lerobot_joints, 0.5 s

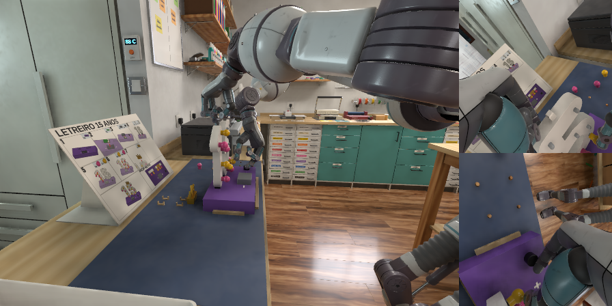R joints 150 38 -132 100 -40 56 -2, 734 -95 97, 37 67 -65, -76 -18 -62, 17, tips 21 32 153, 22 85 155, 9 54 93. L joints 130 31 -85 95 74 -70 43, 818 -23 249, 1 0 -100, -91 42 -1, 0, tips 30 -55 100, 26 -59 153, 8 -55 93. Torso joints 388. Base. Camera 683 715 354, 12 -96 -27, -99 -12 0
{"right_j1.pos": 149.9, "right_j2.pos": 38.3, "right_j3.pos": -132.4, "right_j4.pos": 99.7, "right_j5.pos": -40.1, "right_j6.pos": 55.5, "right_j7.pos": -1.7, "right_grip.pos": 15, "right_thumb_x.pos": 21.2, "right_thumb_y.pos": 31.9, "right_thumb_z.pos": 153.5, "right_index_x.pos": 22.4, "right_index_y.pos": 85.2, "right_index_z.pos": 155.2, "right_middle_x.pos": 8.6, "right_middle_y.pos": 54.3, "right_middle_z.pos": 92.9, "left_j1.pos": 129.8, "left_j2.pos": 30.6, "left_j3.pos": -85.4, "left_j4.pos": 94.8, "left_j5.pos": 73.8, "left_j6.pos": -70.0, "left_j7.pos": 42.7, "left_grip.pos": 0, "left_thumb_x.pos": 29.7, "left_thumb_y.pos": -54.8, "left_thumb_z.pos": 99.9, "left_index_x.pos": 26.0, "left_index_y.pos": -58.9, "left_index_z.pos": 152.6, "left_middle_x.pos": 8.1, "left_middle_y.pos": -54.7, "left_middle_z.pos": 93.2, "t1.pos": 387.7, "forward.pos": 0.0, "left.pos": 0.0, "turn_left.pos": 0.0}

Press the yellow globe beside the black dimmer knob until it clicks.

{"right_j1.pos": 145.8, "right_j2.pos": 36.3, "right_j3.pos": -125.4, "right_j4.pos": 96.1, "right_j5.pos": -52.1, "right_j6.pos": 68.5, "right_j7.pos": -3.1, "right_grip.pos": 13, "right_thumb_x.pos": 21.8, "right_thumb_y.pos": 32.7, "right_thumb_z.pos": 153.0, "right_index_x.pos": 23.4, "right_index_y.pos": 81.2, "right_index_z.pos": 154.1, "right_middle_x.pos": 8.6, "right_middle_y.pos": 54.6, "right_middle_z.pos": 93.1, "left_j1.pos": 129.8, "left_j2.pos": 30.3, "left_j3.pos": -85.5, "left_j4.pos": 94.4, "left_j5.pos": 73.7, "left_j6.pos": -70.1, "left_j7.pos": 42.7, "left_grip.pos": 0, "left_thumb_x.pos": 29.7, "left_thumb_y.pos": -54.9, "left_thumb_z.pos": 100.0, "left_index_x.pos": 27.1, "left_index_y.pos": -51.3, "left_index_z.pos": 150.2, "left_middle_x.pos": 8.1, "left_middle_y.pos": -54.7, "left_middle_z.pos": 93.1, "t1.pos": 388.1, "forward.pos": 0.0, "left.pos": 0.0, "turn_left.pos": 0.0}
